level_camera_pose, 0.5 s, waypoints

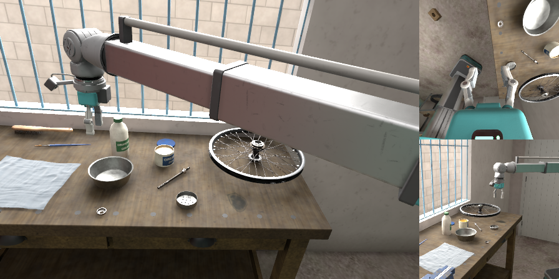R -255 345 631, 0 100 -1, 4 1 100, 42. Camera 695, 4 49 87, 100 -9 0
R436586408500600499504501600042

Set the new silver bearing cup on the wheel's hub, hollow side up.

R429586421500600499485501599042
